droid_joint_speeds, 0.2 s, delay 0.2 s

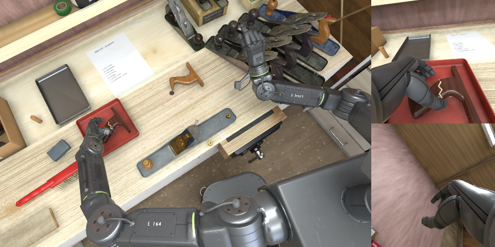R joints 43 24 -69 99 -86 -61 103, 591 -16 324, 99 9 7, -7 10 99, 21, tips 13 16 105, 13 63 105, 5 36 62, -8 33 56, -18 33 50. L joints 35 73 -63 67 117 -17 11, 532 529 45, 28 -47 -84, -83 -56 4, 59, tips 13 -4 105, 18 -74 105, 3 -77 105, -10 -77 102, -23 -79 90. Torso joints 880. Base. Camera 149 303 968, 30 -8 -95, -30 -95 -1

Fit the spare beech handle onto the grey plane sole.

[0.01, -0.01, 0.00, -0.02, 0.00, 0.00, 0.01, 0.73, 0.000, 0.000, 0.000, 0.000, 0.000, 0.000, 0.000, 0.000, 0.000, 0.000, 0.000, 0.000, 0.000, 0.000, 0.000, 0.24, -0.29, -0.02, 0.01, -0.44, -0.30, 0.08, 0.43, 0.000, 0.000, 0.000, 0.000, -0.002, 0.005, 0.000, 0.006, 0.000, 0.000, 0.000, 0.000, 0.000, 0.000, 0.000, 0.000, 0.000, 0.000, 0.00]
